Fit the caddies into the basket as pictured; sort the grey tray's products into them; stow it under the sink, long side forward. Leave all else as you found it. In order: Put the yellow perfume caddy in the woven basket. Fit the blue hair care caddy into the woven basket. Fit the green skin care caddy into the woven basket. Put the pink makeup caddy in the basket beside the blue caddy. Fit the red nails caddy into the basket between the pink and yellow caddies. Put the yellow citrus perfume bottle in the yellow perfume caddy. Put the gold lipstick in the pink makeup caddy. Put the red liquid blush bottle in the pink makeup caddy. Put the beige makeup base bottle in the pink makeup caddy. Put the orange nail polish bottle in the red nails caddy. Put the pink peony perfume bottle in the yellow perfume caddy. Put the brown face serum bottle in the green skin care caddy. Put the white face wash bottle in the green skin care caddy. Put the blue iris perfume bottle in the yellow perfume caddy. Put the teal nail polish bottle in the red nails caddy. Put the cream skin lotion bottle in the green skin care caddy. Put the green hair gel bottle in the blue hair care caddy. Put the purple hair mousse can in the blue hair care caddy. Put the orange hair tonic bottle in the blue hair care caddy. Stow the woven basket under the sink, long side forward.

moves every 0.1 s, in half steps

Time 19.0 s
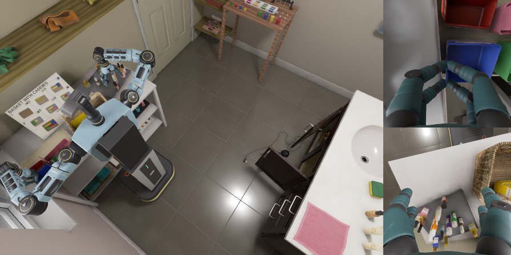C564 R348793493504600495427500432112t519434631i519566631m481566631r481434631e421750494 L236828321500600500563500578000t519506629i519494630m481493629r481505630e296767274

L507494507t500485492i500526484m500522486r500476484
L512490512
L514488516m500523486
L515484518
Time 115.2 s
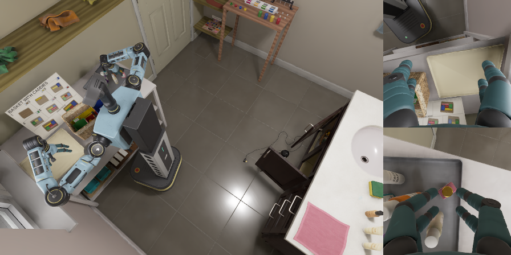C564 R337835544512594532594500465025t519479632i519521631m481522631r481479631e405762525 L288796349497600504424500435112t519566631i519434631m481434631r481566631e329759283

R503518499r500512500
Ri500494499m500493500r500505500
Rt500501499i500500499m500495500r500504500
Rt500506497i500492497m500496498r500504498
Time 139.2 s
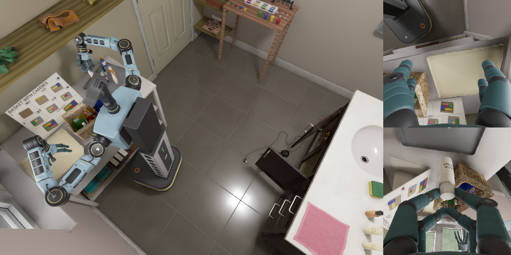C564 R299787506490588453598500479017t519484630i519517631m481506627r481494627e380751521 L288796349497600504424500435112t519566631i519434631m481434631r481566631e329759283

R482500366500434500500e431484471
R482500366499434502500
R483500367497436501500
R482498369498438499500
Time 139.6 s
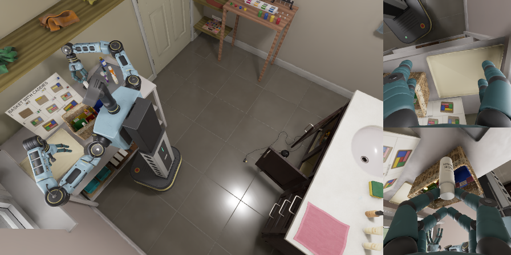C564 R295788482510588453598500520017t519484630i519517631m481506627r481494627e368749516 L288796349497600504424500435112t519566631i519434631m481434631r481566631e329759283

R482498369498440499500
R482498369500442500500
R482500369499444502500
R482500369499446502500e419492415
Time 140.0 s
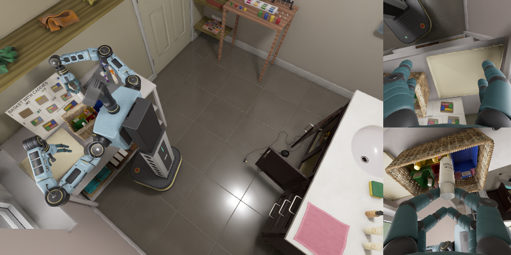C564 R292788459526588460585499553017t519484630i519517631m481506627r481494627e352747505 L288796349497600504424500435112t519566631i519434631m481434631r481566631e329759283

R484502370497448501500e422492405
R484506370499452502500
R485520376499456502500
R486550393499460502500
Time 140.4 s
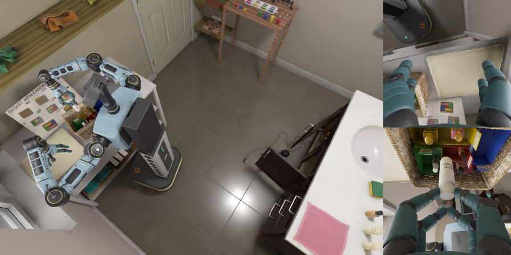C564 R288790436537588469565499576017t519484630i519517631m481506627r481494627e339747487 L288796348497600504424500435112t519566631i519434631m481434631r481566631e329759283

R492576415500464500500
R497582448499472502500
R500574474499480502500
R501546494
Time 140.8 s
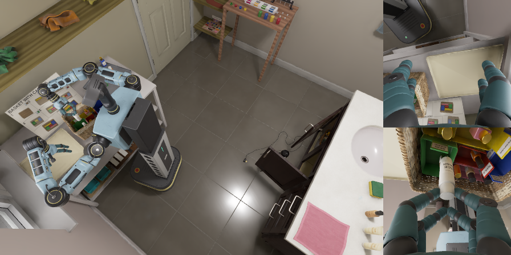C564 R287804427542587476551499586017t519484630i519517631m481506627r481494627e333754475 L288796348497600504424500435112t519566631i519434631m481434631r481566631e329759283

R503522499499496502500
hold
hold
hold
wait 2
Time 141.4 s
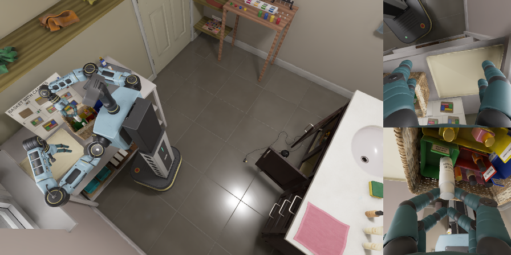C564 R287805427542588476550500586017t519484630i519517631m481506627r481494627e333755475 L288796348497600504424500435112t519566631i519434631m481434631r481566631e329759283

R504498505
R506498506
hold
hold
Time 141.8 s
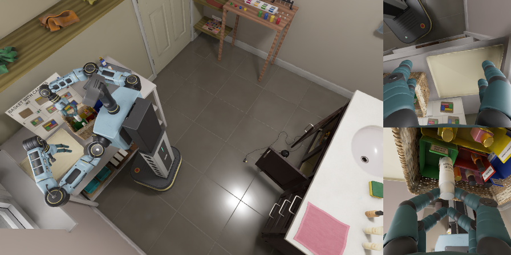C564 R288805427541588476550500586017t519484630i519517631m481506627r481494627e333755476 L288796349497600504424500435112t519566631i519434631m481434631r481566631e329759283

hold
R503514502
R503534502
R503562502
R503580502
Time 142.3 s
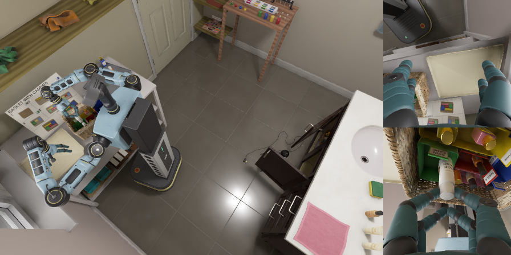C564 R288810427542588476550500586017t519484630i519517631m481506627r481494627e333758476 L288796348497600504424500435112t519566631i519434631m481434631r481566631e329759283

R503584502
R503578499
R503562499
R503546502t500509497i500484494m500494497r500506497
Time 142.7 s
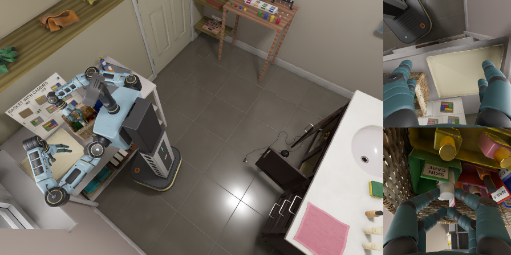C564 R288825427542587476550500587017t519484630i519517631m481506627r481494627e332765475 L288796349497600504424500435112t519566631i519434631m481434631r481566631e329759283

R503524502t500503499i500495498m500498499r500502499
R503510502t500499500i500501500m500501500r500499500
Rt500497500i500503500m500503500r500497500
Rt500495500i500505500m500505500r500495500
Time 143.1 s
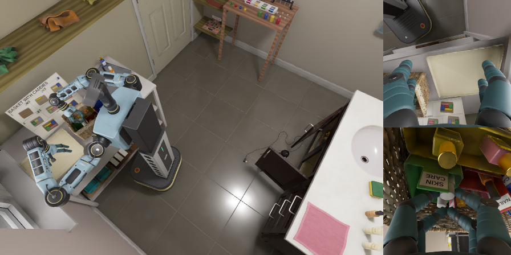C564 R288828427542588476550500586021t519482630i519519631m481508627r481492628e332766475 L288796349497600504424500435112t519566631i519434631m481434631r481566631e329759283

Rt500494500i500506500m500511502r500489502
Ri500503500m500512503r500488503
Rt500499501m500511503r500490503
Rr500493502
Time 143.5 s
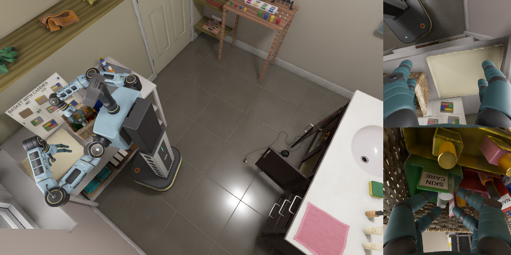C564 R288828427542588476550500586031t519476631i519524631m481519630r481481630e332766475 L288796349497600504424500435112t519566631i519434631m481434631r481566631e329759283

Rm500504501
hold
hold
R503476502m500501500r500499500
R502450504t500498500i500502500m500503500r500497500
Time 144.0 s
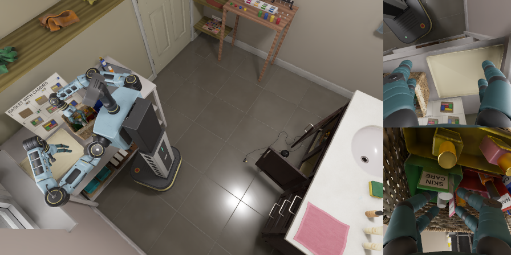C564 R288827427542588476550500586030t519477631i519524631m481522631r481478631e332766475 L288796349497600504424500435112t519566631i519434631m481434631r481566631e329759283

R504420517502504504500
R505408534505508508500
R506426570507512511500e524444560
R508456601509512512500e536458574
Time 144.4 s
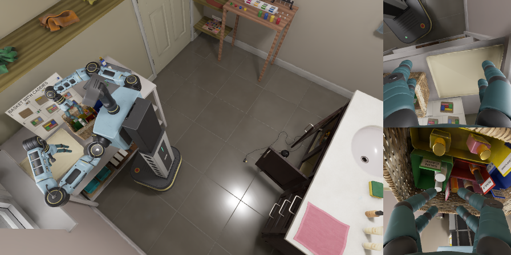C564 R288813433537590477554500584034t519475631i519525631m481525631r481475631e335757482 L288796348497600504424500435112t519566631i519434631m481434631r481566631e329759283

R509482623510514514500
R507494629512516515500
R507498629513518517500
R508498627516520519500
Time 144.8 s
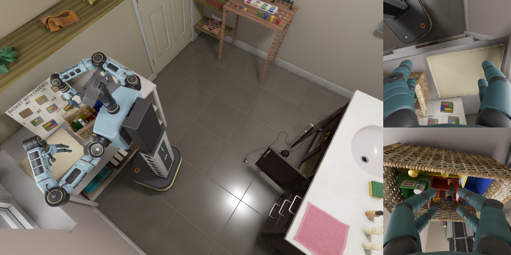C564 R288811455526594480562500579034t519475631i519525631m481525631r481475631e344753497 L288796349497600504424500435112t519566631i519434631m481434631r481566631e329759283

R508498627519520519500
R508498627519522519500
R507498629519522519500
R507500629521522520500
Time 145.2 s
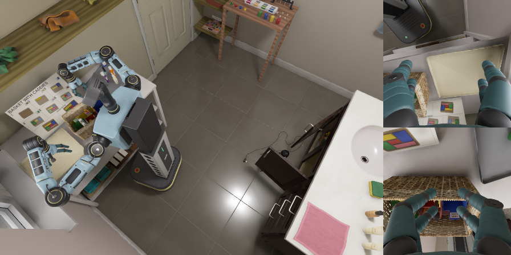C564 R289811478512599488572500569034t519475631i519525631m481525631r481475631e355751508 L288796349497600504424500435112t519566631i519434631m481434631r481566631e329759283

R507500626522522518500e553488535
R507500626524524517500
R507498626524524517500
R507498626526524516500
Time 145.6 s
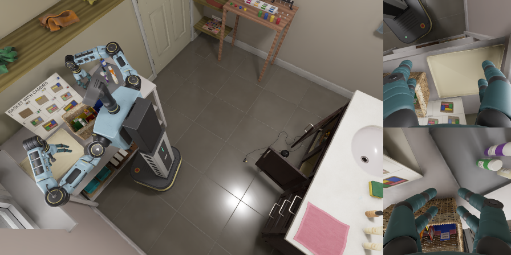C564 R290811501500600500581500558034t519475631i519525631m481525631r481475631e365750515 L288796349497600504424500435112t519566631i519434631m481434631r481566631e329759283

R507498626526524516500
R507500626527524514500
R507500626527524514500
R505500625528524512500
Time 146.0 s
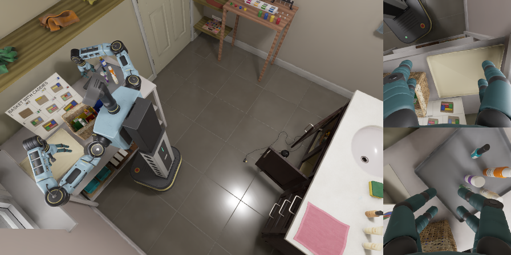C564 R290811524492598516589500546034t519475631i519525631m481525631r481475631e371751518 L288796349497600504424500435112t519566631i519434631m481434631r481566631e329759283

R505498625528522512500
R504498627526522511500
R504500627527520510500e497502498
R504500627525520509500
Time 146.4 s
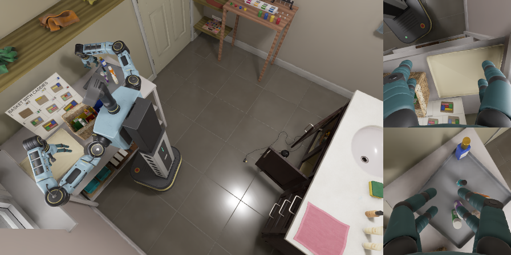C564 R291811547489594532594500533034t519475631i519525631m481525631r481475631e373752519 L288796349497600504424500435112t519566631i519434631m481434631r481566631e329759283

R504502627524518508500
R504508623522518506500
R503532610520516505500
R503556594518514504500
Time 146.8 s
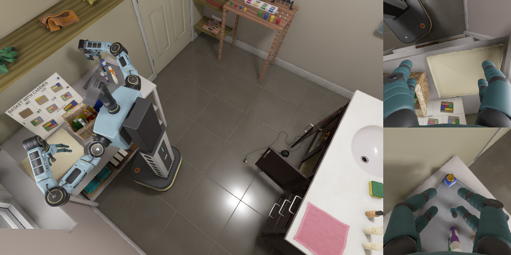C564 R292813570490589545598500522034t519475631i519525631m481525631r481475631e368755517 L288796349497600504424500435112t519566631i519434631m481434631r481566631e329759283

R502568562517510503500
R501564533512506503500
R499544509508504503500
hold
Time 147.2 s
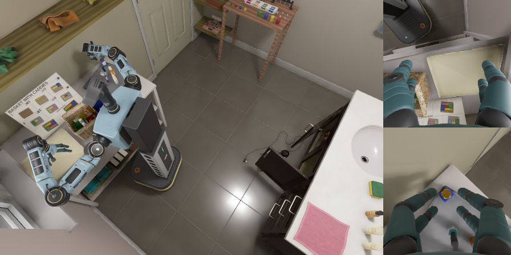C564 R292824579491585551599500517034t519475631i519525631m481525631r481475631e363761515 L288796349497600504424500435112t519566631i519434631m481434631r481566631e329759283

hold
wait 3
R503498499
hold
R502498497
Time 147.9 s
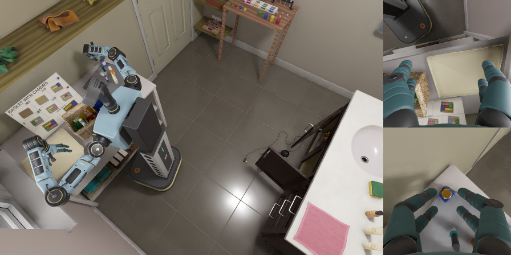C564 R292825578491585552599500517034t519475631i519525631m481525631r481475631e363762515 L288796349497600504424500435112t519566631i519434631m481434631r481566631e329759283

hold
hold
hold
R503518499
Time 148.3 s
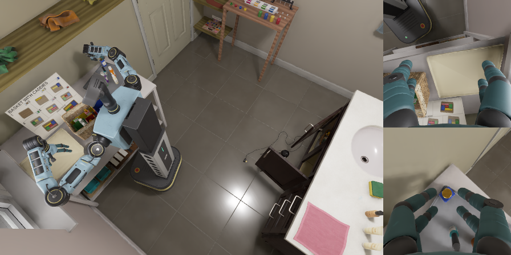C564 R291825578491585552599500517034t519475631i519525631m481525631r481475631e363761515 L288796349497600504424500435112t519566631i519434631m481434631r481566631e329759283

R503538499
R503550499
R501548498t500507500i500494500m500495500r500506500
R503534499t500513500i500488500m500489500r500512500
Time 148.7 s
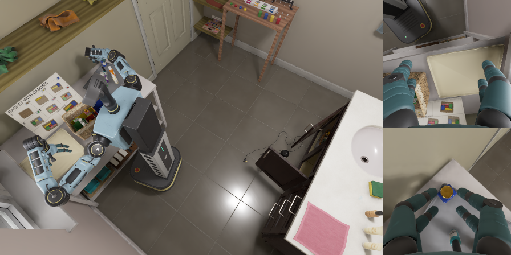C564 R291834578491585552599500517028t519479631i519523631m481523631r481477631e361765514 L288796349497600504424500435112t519566631i519434631m481434631r481566631e329759283

Ri500488500m500489500r500512500
Ri500495500m500493500r500505500
Rt500499499i500501500m500495500r500504500
Rt500506498i500493498m500497499r500504499
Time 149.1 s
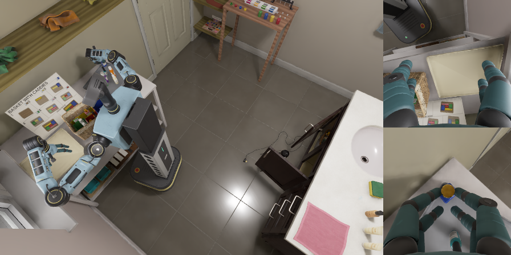C564 R291835578491585552599500517019t519484632i519519632m481514631r481486631e361766514 L288796349497600504424500435112t519566631i519434631m481434631r481566631e329759283

Rt500510496i500485495m500490496r500511496
R501500498t500515494i500478491m500485492r500517492
R501498498t500515494i500478490m500485493r500515492
R503488499m500490495
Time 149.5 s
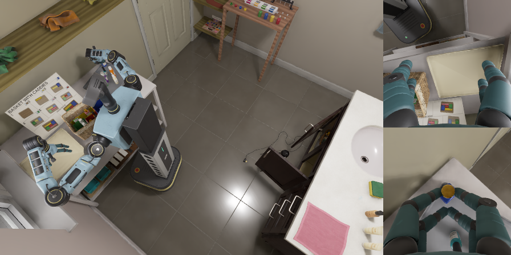C564 R291835578491585552599500517015t519486631i519517631m481506627r481495628e361767514 L288796349497600504424500435112t519566631i519434631m481434631r481566631e329759283

R503470499m500491496
R503440499r500509496
R502412497500498500500
R504388490500494500500
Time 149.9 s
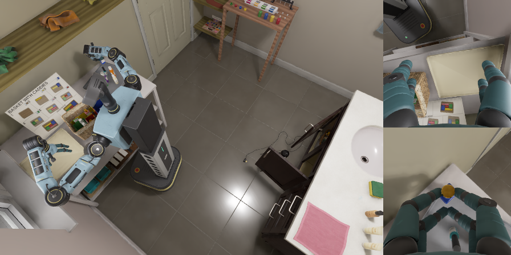C564 R291824578491585552598500518015t519486631i519517631m481506628r481495628e363762515 L288796349497600504424500435112t519566631i519434631m481434631r481566631e329759283

R503376483500490500500
R504374467500486500500e535436512
R502380447501484498500e537440509
R500398420501480498500
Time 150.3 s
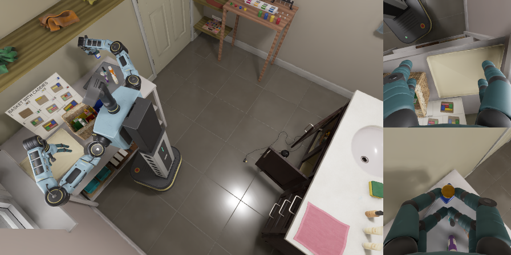C564 R291803572486585551597500526015t519486631i519517631m481506628r481495628e370751518 L288796349497600504424500435112t519566631i519434631m481434631r481566631e329759283

R499418398500478500500
R499444384500474500500
R500464375498472499500
R498482370498470499500
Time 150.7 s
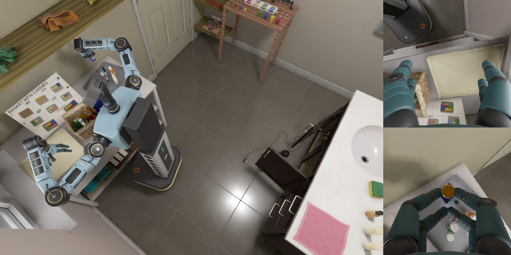C564 R290793551478584549591500541015t519486631i519517631m481506628r481495628e378746520 L288796349497600504424500435112t519566631i519434631m481434631r481566631e329759283

R496492366498470499500
R497498364498468499500e506488499
R497502364498468499500
R499502365498466499500
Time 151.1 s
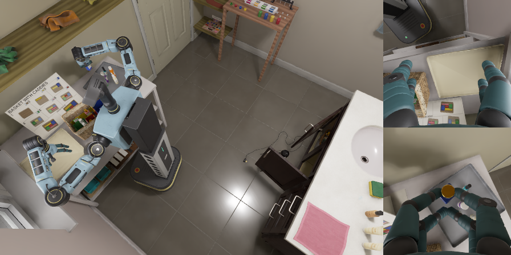C564 R289792527469584544581499558015t519486631i519517631m481506628r481495628e381744520 L288796349497600504424500435112t519566631i519434631m481434631r481566631e329759283

R499502365498466499500
R499500365498466499500
R497500364498466499500e475482487
R497500364497466501500e468482483
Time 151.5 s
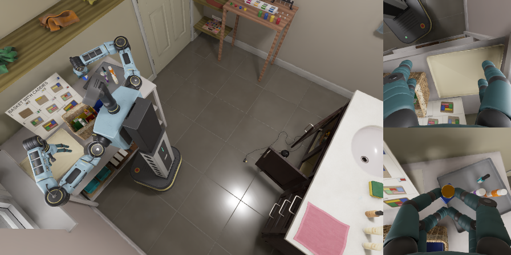C564 R288793504461584537568499573015t519486631i519517631m481506628r481495628e378743519 L288796349497600504424500435112t519566631i519434631m481434631r481566631e329759283

R497500364497466501500e464478478
R499500365498466499500
R499500365498466499500
R497500364498466499500
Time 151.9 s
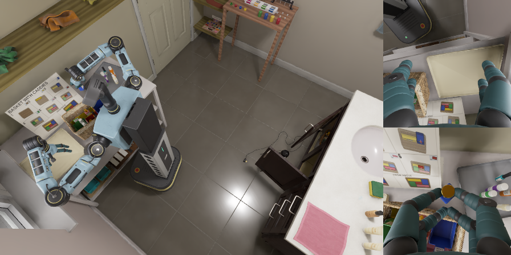C564 R287792480455584528551499586015t519486631i519517631m481506628r481495628e371739514 L288796349497600504424500435112t519566631i519434631m481434631r481566631e329759283

R497500364497468501500
R497500364497468501500e441480454
R498504367498470499500e438480448
R498518374498472499500e438488445
